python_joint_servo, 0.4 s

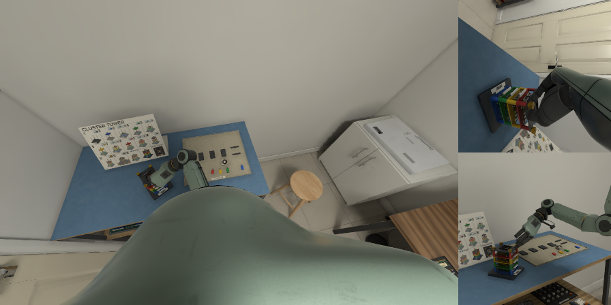R joints -14 6 97 55 -89 -133, 499 300 156, 48 54 -69, -74 67 1, 12, tips 19 34 148, 21 78 150, 8 53 89, -13 49 80. Torso joints 826. Base. Camera 98 -14 941, 52 -11 -85, -20 -98 0
arm.servo_j([-0.250, 0.104, 1.691, 0.966, -1.547, -2.328])
arm.gripper.move(0.012)
arm.move_thumb(0.019, 0.034, 0.148)
arm.move_index(0.021, 0.078, 0.150)
arm.move_middle(0.008, 0.053, 0.089)
arm.move_ring(-0.013, 0.049, 0.080)
torso.move(0.826)
base.move(0.000, 0.000, 0.000)

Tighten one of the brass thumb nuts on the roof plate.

arm.servo_j([-0.254, 0.106, 1.693, 0.956, -1.549, -2.321])
arm.gripper.move(0.005)
arm.move_thumb(0.020, 0.039, 0.148)
arm.move_index(0.021, 0.074, 0.150)
arm.move_ring(-0.013, 0.048, 0.079)
